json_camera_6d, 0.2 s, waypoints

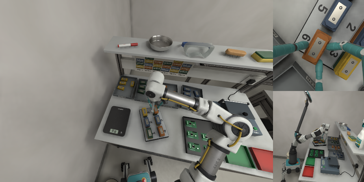R 135 136 701, 11 66 74, -98 21 -4, 37, tips 0 -28 199, 19 13 199, -20 13 199. Base. Camera 737, 0 -57 -82
{"arm": {"position": [0.135, 0.136, 0.701], "rotation": [0.185, 0.723, -0.666, -0.976, 0.212, -0.041], "gripper": 0.037, "thumb": [0.000, -0.028, 0.199], "index": [0.019, 0.013, 0.199], "middle": [-0.020, 0.013, 0.199]}, "base": [0.000, 0.000, 0.000]}

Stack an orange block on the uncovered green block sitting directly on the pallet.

{"arm": {"position": [0.134, 0.139, 0.703], "rotation": [0.166, 0.726, -0.667, -0.981, 0.192, -0.034], "gripper": 0.022, "thumb": [0.000, -0.022, 0.198], "index": [0.017, 0.008, 0.198], "middle": [-0.016, 0.008, 0.197]}, "base": [0.000, 0.000, 0.000]}
